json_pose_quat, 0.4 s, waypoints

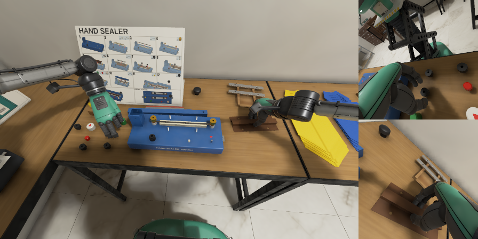R 536 -256 18, 0 0 -100, 100 7 0, 16, tips 15 31 124, 24 62 126, 6 63 125, -10 40 63, -21 39 57. L 443 283 40, 0 0 -100, 83 56 0, 33, tips 16 -22 125, 24 -71 125, 7 -70 125, -10 -40 66, -21 -39 60. Base. Head 4 43. Camera 151 6 495, 61 6 -79, 8 -100 -1
{"right": {"position": [0.536, -0.256, 0.018], "rotation": [0.001, -0.681, -0.733, 0.000], "gripper": 0.016, "thumb": [0.015, 0.031, 0.124], "index": [0.024, 0.062, 0.126], "middle": [0.006, 0.063, 0.125], "ring": [-0.010, 0.040, 0.063], "little": [-0.021, 0.039, 0.057]}, "left": {"position": [0.443, 0.283, 0.040], "rotation": [0.001, 0.471, 0.882, 0.000], "gripper": 0.033, "thumb": [0.016, -0.022, 0.125], "index": [0.024, -0.071, 0.125], "middle": [0.007, -0.070, 0.125], "ring": [-0.010, -0.040, 0.066], "little": [-0.021, -0.039, 0.060]}, "base": [0.000, 0.000, 0.000], "head": [0.077, 0.746]}

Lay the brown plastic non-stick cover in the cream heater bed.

{"right": {"position": [0.537, -0.256, 0.033], "rotation": [0.000, -0.681, -0.732, 0.000], "gripper": 0.001, "thumb": [0.017, 0.047, 0.120], "index": [0.023, 0.054, 0.123], "middle": [0.006, 0.057, 0.122], "ring": [-0.010, 0.040, 0.059], "little": [-0.021, 0.040, 0.053]}, "left": {"gripper": 0.034, "thumb": [0.015, -0.023, 0.125], "ring": [-0.010, -0.041, 0.066]}}
